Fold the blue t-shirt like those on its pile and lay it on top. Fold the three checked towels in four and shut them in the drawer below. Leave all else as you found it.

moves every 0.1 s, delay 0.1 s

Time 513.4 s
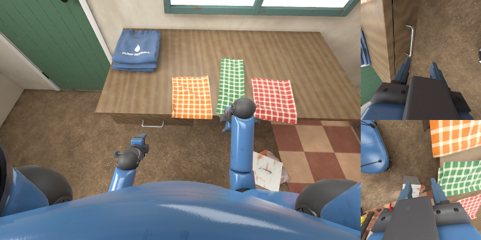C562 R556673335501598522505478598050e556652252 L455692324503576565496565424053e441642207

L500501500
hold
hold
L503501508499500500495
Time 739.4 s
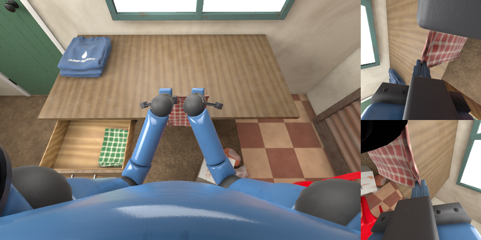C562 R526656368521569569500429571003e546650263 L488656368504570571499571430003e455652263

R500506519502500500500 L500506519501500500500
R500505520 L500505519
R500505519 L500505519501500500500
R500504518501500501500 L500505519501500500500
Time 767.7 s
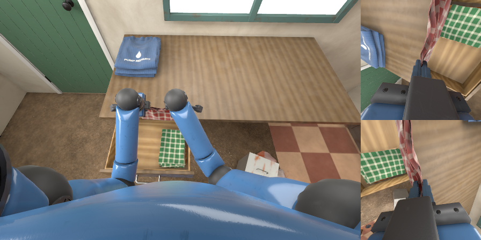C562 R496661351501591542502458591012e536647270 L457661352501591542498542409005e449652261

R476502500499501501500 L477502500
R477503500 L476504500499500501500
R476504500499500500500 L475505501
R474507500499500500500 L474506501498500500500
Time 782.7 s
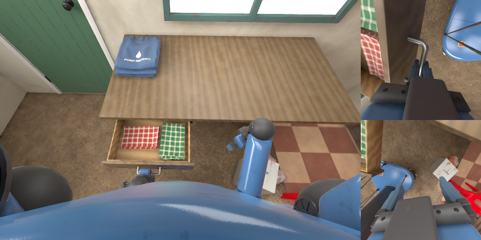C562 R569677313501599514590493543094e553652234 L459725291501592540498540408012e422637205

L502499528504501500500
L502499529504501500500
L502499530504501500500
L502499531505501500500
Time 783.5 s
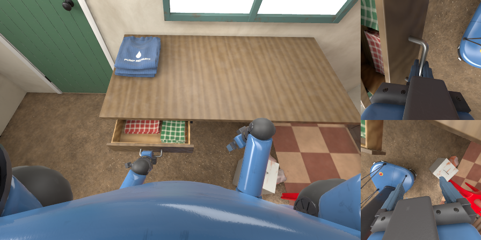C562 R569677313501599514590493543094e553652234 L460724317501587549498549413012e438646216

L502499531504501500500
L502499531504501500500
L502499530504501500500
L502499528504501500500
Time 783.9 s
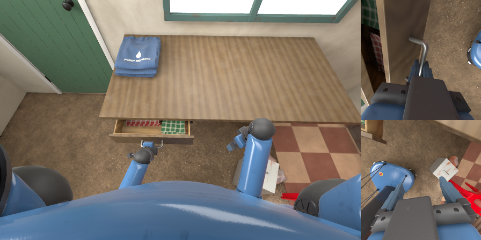C562 R569677313501599514590493543094e553652234 L461724330501585553498553415012e442649225

L502499527504501500500
L502499526503501500500
L502499524502501500500
L503499523502501500500
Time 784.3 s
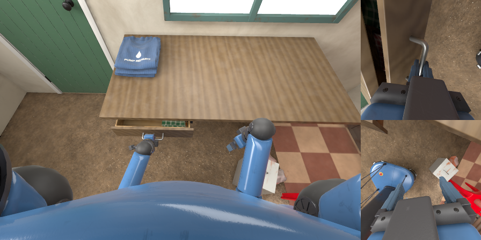C562 R569677313501599514590493543094e554652234 L461724341501583556498556417012e445651234

L503499521
L502499519
L502500516
L502500514
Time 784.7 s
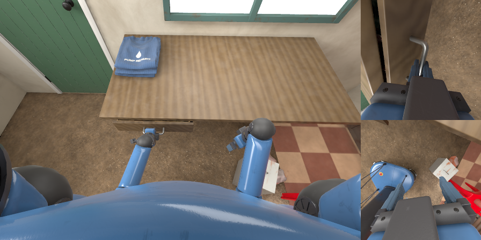C562 R569677313501599514590493543094e554652234 L461724350501582557498557418012e446652241

L502500510
L502500505
L502500501
L502500500
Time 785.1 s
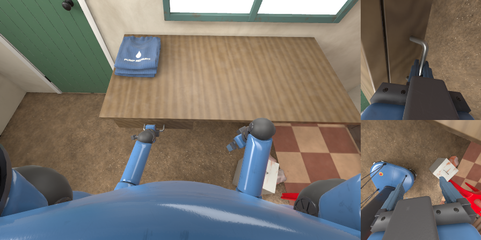C562 R569677313502599514590493543094e554652234 L461724353501582557498557418012e447653244

L502500501
L502500502
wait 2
L502500501500501500519
L502500500
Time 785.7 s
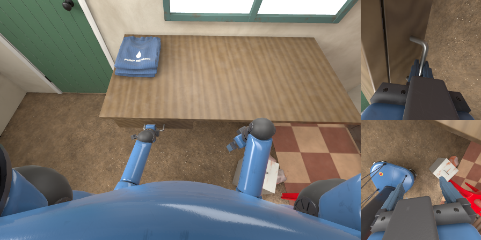C562 R569677313501599514590493543094e554652234 L461724354501582557498557418012e447653245

hold
hold
hold
L500500498
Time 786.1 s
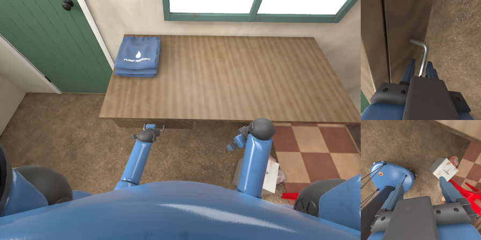C562 R569677313501599514590493543094e553652234 L462724354502582557497557418031e447653245

L500498497
L500497497
L500496497
L500494496
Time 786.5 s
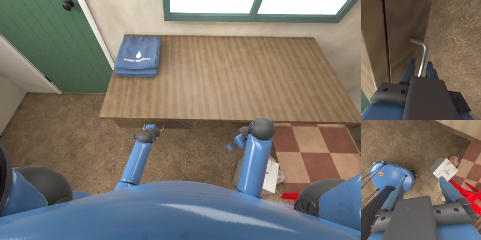C562 R569677313501599514590493543094e553652234 L462723353502582557497557418031e447653244

L500492494
L500490494501500500503
L499489492
L499487490500500500508
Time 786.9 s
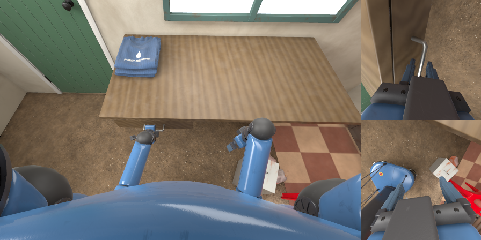C562 R569677313501599514590493543094e553652234 L462719350502582558497558418031e446652240

L500484489
L500481487499500500510
L499478485498499499500
L497477483496498499513
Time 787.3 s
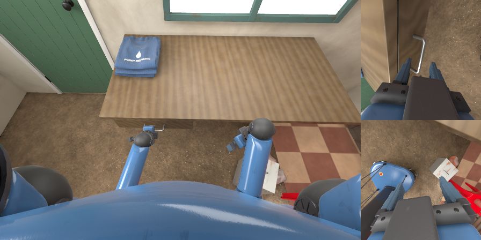C562 R569677313501599514590493543094e553652234 L461711344502583556498556417049e445651233

L493476481494496498500
L488475480492495498513
L484475480491495497500
L483475481491495497508
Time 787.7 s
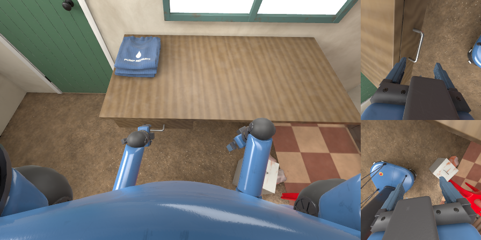C562 R569677313501599514590493543094e553652234 L456700335501588547506547412075e445650229

L483476482492494498500
L484478483492493498505
L485480484491493498500
L485482486492493498503
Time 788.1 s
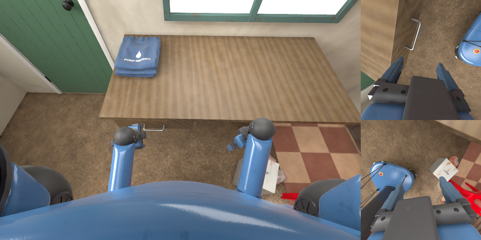C562 R569677313501599514590493543094e553652234 L450690328501593536516535408088e447650228

L486484488493493498500
L487485489493494498503
L488487491494495498500
L490490492495496499500
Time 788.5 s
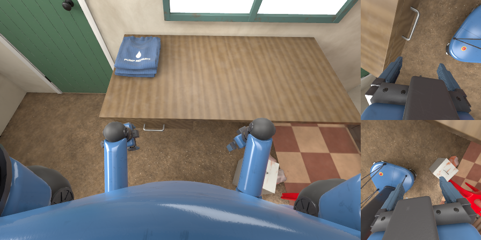C562 R569677313501599514590493543094e553652234 L444683323501596526525525407094e449651231

L494494496
L498498499499499500500
hold
hold
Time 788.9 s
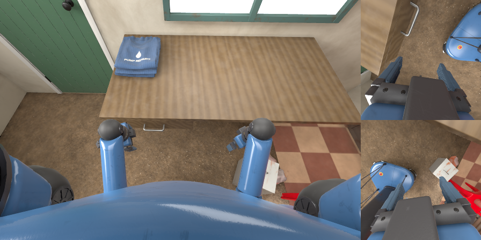C562 R569677313501599514590493543094e553652234 L442682322501597524527523407094e450651233

hold
hold
hold
hold
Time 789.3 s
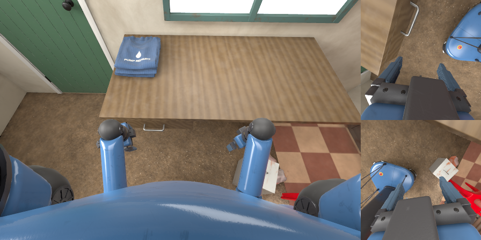C562 R569677313501599514590493543094e553652234 L442682322501597524527523407094e450651233

hold
hold
hold
hold
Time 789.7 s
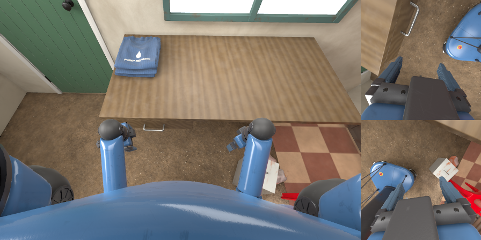C562 R569677313501599514590493543094e553652234 L442682322501597524527523407094e450651233

done
